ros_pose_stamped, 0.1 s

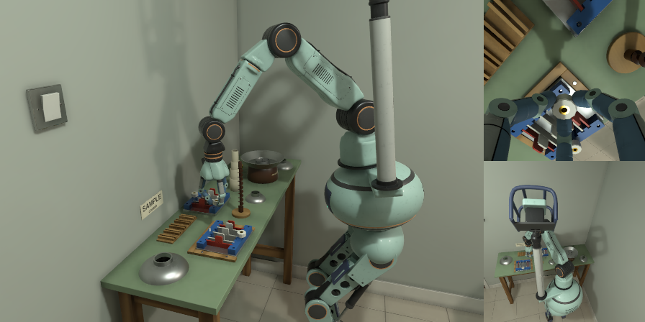R 433 206 99, -2 -2 -100, -99 -13 2, 22, tips 0 -19 146, 17 9 146, -16 9 146. Base. Camera 126 1280 634, 19 -92 -33, -98 -19 -2
pose: {position: {x: 0.4325, y: 0.2058, z: 0.0991}, orientation: {x: 0.752, y: -0.659, z: -0.002, w: 0.013}}
gripper: {position: 0.0219}
thumb: {thumb_x: 0.0000, thumb_y: -0.0190, thumb_z: 0.1463}
index: {index_x: 0.0166, index_y: 0.0091, index_z: 0.1465}
middle: {middle_x: -0.0164, middle_y: 0.0094, middle_z: 0.1459}
base: {forward: 0.0000, left: 0.0000, turn_left: 0.000}

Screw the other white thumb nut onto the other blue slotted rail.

pose: {position: {x: 0.4317, y: 0.2542, z: 0.0836}, orientation: {x: 0.809, y: -0.588, z: -0.004, w: 0.010}}
gripper: {position: 0.0071}
thumb: {thumb_x: 0.0000, thumb_y: -0.0088, thumb_z: 0.1418}
index: {index_x: 0.0032, index_y: 0.0014, index_z: 0.1396}
middle: {middle_x: -0.0050, middle_y: 0.0026, middle_z: 0.1403}
base: {forward: -0.0003, left: -0.0001, turn_left: 0.000}
